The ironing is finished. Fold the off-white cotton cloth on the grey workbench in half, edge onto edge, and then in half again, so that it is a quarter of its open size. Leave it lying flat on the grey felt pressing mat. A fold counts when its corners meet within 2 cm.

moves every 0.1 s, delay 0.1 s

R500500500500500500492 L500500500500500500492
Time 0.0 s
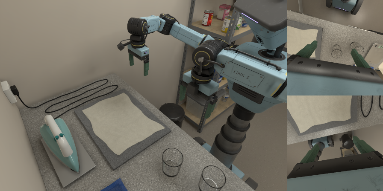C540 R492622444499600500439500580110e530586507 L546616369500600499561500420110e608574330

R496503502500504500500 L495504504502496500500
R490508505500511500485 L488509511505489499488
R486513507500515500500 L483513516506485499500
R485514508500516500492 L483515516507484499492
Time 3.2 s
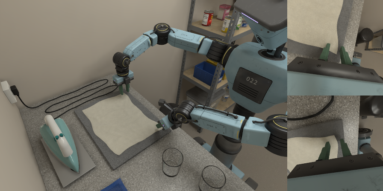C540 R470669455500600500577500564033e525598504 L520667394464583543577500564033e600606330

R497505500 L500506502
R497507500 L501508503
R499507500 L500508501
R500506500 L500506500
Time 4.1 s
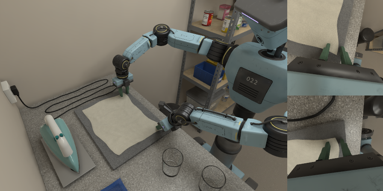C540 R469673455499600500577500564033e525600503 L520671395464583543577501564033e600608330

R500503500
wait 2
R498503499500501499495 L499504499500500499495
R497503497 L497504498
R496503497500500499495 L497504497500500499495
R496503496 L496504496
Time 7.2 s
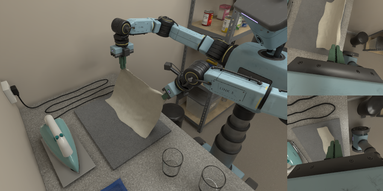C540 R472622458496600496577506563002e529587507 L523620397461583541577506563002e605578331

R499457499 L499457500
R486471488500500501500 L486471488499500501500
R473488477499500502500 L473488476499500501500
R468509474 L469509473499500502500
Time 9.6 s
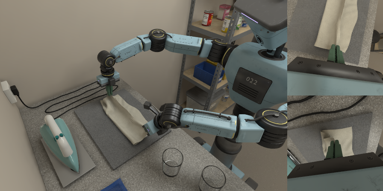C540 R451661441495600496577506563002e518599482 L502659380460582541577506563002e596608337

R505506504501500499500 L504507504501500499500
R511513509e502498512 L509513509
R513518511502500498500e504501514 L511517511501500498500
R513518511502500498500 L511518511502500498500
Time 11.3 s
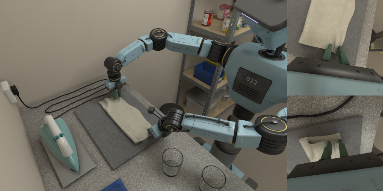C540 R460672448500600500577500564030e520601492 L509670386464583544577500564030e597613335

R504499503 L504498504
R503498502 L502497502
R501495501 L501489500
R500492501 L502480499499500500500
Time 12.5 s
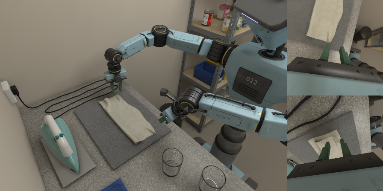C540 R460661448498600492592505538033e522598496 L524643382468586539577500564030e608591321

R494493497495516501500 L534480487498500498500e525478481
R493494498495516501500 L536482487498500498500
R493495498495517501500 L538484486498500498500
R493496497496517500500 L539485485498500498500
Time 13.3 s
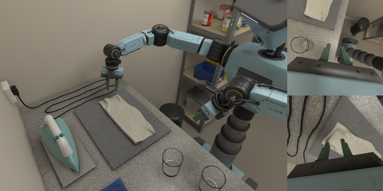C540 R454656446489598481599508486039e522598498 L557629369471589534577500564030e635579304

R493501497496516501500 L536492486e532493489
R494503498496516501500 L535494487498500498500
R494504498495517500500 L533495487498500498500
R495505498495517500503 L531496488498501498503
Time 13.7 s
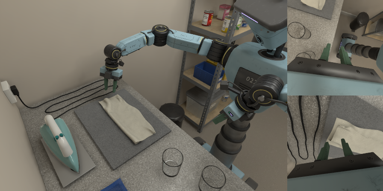C540 R451657445483596478592507461039e523599499 L573626363474591532577500564030e649577299

R495506497496517501500 L527497490498501498500
R496507498496517501500e502498503 L524498491498500498500
R496507499495517501500 L520498492498500498500
R497507499495516501500 L517499494498500498500
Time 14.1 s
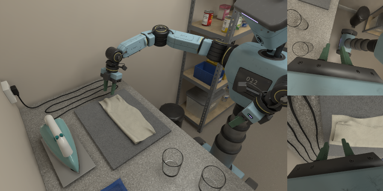C540 R449660444476594476579505438042e523599500 L585625358476593529577500564033e658578297

R498509499495517500500 L511499496498500498500
R498510499496516500503 L507500498498500498500
R499506500497509501500 L503500499
R500502500499503500500
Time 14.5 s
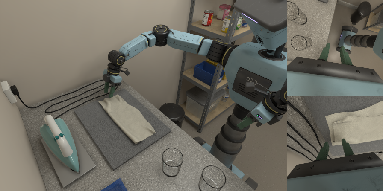C540 R448664443470592476562500421045e524600501 L589625357478594526577500564033e661578297

hold
hold
hold
hold
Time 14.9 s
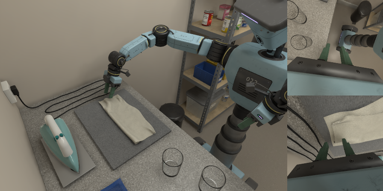C540 R448664443469592476561500421045e524600501 L589625356478594526577500564033e661578297

R501505501
R502511502
R503514503
R503513502
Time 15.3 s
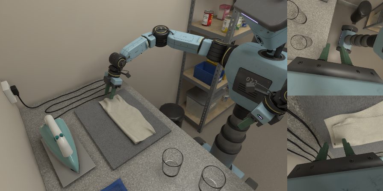C540 R448668444470592476561500421045e524601502 L589625356478594526577500564033e661578297

R502510501
R501508500
R500506500
R499504500
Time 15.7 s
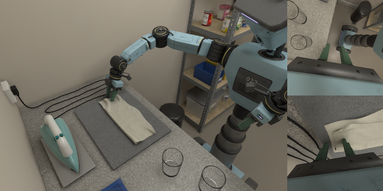C540 R449671444470592476561500421045e524602502 L589625356478594526577500564033e661578297

R500502500
R500502500
hold
hold
R500503500
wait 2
R501503498501500500495
R503503495
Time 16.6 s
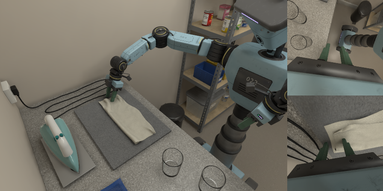C540 R449672444469592476561499421045e524602502 L589625357478594526577500564033e661578297

R504503495500501500495
R505503494500500500500
R504503495501500500495
R505503494
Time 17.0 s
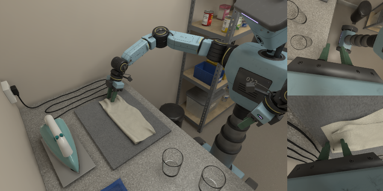C540 R451672442469592476561500421030e524602501 L589625357478594526577500564033e661578297

R504503495500500500495
R503503496
R502503498501500500495
hold
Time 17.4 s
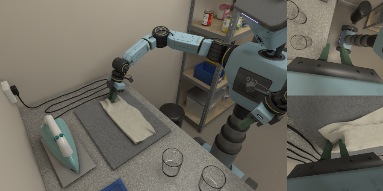C540 R452672440469592476561500421020e524602501 L589625357478594526577500564033e661578297

R500504500500500499495
hold
R500503501501500500496
hold
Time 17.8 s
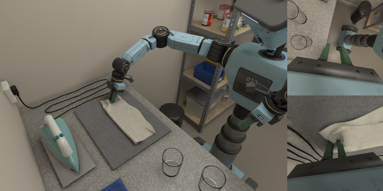C540 R452672440469592476561499421011e524602501 L589625356478594526577500564033e661578297

R499504501500500500497
hold
R500504502501500500497
hold
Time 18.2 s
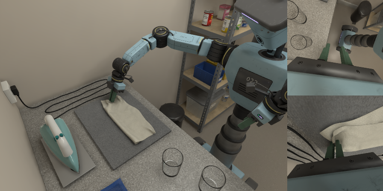C540 R452671440469592476561500421003e524602501 L589625356478594526577500564033e661578297

R500504501
hold
R501497500
R502485498501500499505
R505471494502500501500
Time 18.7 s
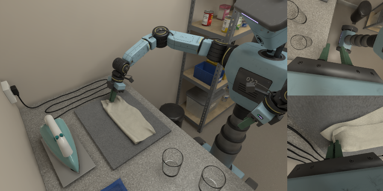C540 R452670440469592477561500421003e524601502 L589625356478594526577500564033e661578297

R509464489506500505500e502483500
R512463484509500507500e500479494
R515466480509500507500
R518471476509500507500
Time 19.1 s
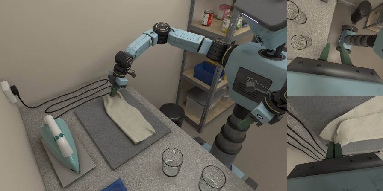C540 R457655434462591485560512421003e524594500 L589625356478594526577500564033e661578297

R521475473510500507500
R523480470510500508500
R524486468510500508500
R525492467510500507500
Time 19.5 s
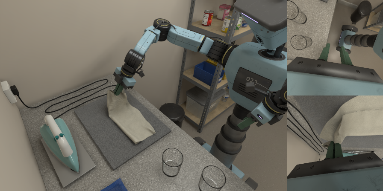C540 R466645422452587498558531424003e522586490 L589625356478594526577500564033e661578297

R526498467510500507500e495485458
R526504467511500508500e497486454
R525509468511500508500e498492450
R524514469510500508500e500497449
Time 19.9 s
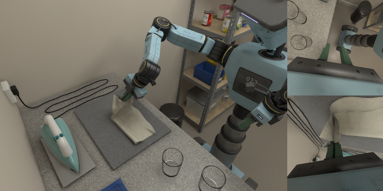C540 R477645407442580512553549431003e520581470 L589625356478594526577500564033e661578297

R522518470510500508500
R522522472510500507500
R521525473509500507500
R518527476506500505500
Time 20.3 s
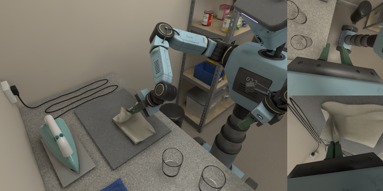C540 R487653394433571524547564439003e521584447 L589625356478594526577500564033e661578297

R516527480
R513524484
R510519487
R506513492
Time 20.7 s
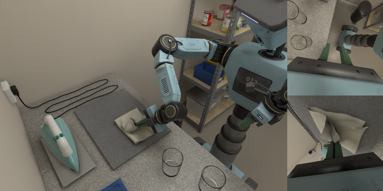C540 R494665385431568526545568442003e523591435 L589625356478594526577500564033e661578297

hold
R500501499
hold
hold
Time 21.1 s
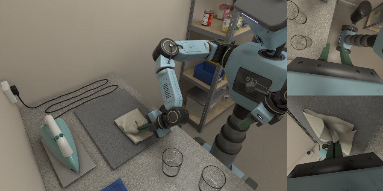C540 R495667384431568526545568442003e524593434 L589625357478594526577500564033e661578297

hold
R502500498
R505500495
R506500493
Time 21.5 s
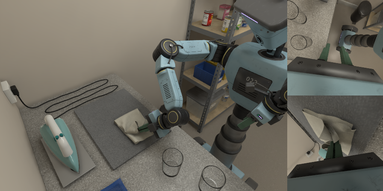C540 R496667383431568526545568442003e524593433 L589625357478594526577500564033e661578297

R505499494500500501510
R501498498
R498496502500500500521
R496495504
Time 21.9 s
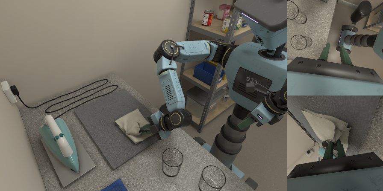C540 R497666382431567526544568442026e524592432 L589625356478594526577500564033e661578297

R497495504
R501495502
R505493499501500500503
R509488497
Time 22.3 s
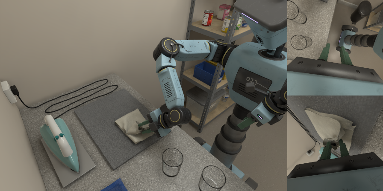C540 R497663382431567526544568442029e524591433 L589625357478594526577500564033e661578297

R511483497499500500503
R512478498496500498500e501483508
R513474500494500495500e499480515
R513471504490500492500e496480526
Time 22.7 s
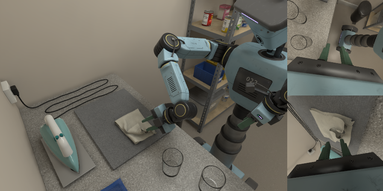C540 R502654381433571523547564439032e525584436 L589625356478594526577500564033e661578297

R514470508487500490505
R517469513487500489500
R520468516487500489500
R523471518488500490500
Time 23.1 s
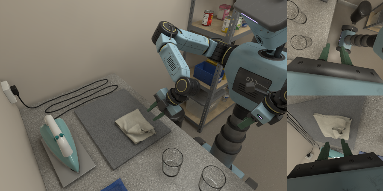C540 R510640386445583507555542428037e522577454 L589625356478594526577500564033e661578297

R523475520489500491503
R521480518492501493500
R517486515494501495500
R509493508497500497500
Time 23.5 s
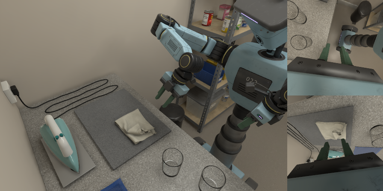C540 R519631394454589495559526423040e522575469 L589625357478594526577500564033e661578297

hold
R500500500
hold
R498501500500499500496
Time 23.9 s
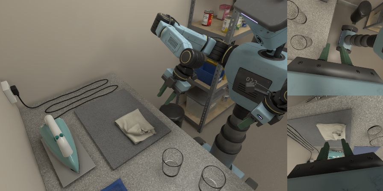C540 R520630395455589494559525423040e522575470 L589625356478594526577500564033e661578297

R488505502501495498500
R476510504502490495495
R469516505503486493500e496514518
R469520505503484492495
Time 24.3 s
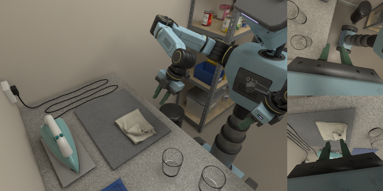C540 R511634396462592491570523433031e521579475 L589625357478594526577500564033e661578297

R472522504503484492500
R475524504503484492495
R478525503503484492500
R481526503503483492495
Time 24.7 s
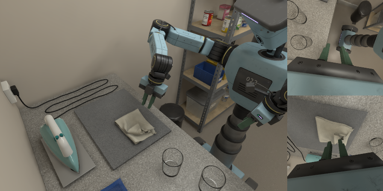C540 R500645398477597488587515453021e519587479 L589625356478594526577500564033e661578297

R485527502503483492500
R487527502503484493495
R490526501503484493500
R493525501503484493497
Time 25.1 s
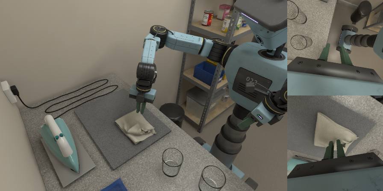C540 R494657399491599489597506476011e517594478 L589625356478594526577500564033e661578297

R496524501502488494500
R497522501501492496497
R499513500
R500504500
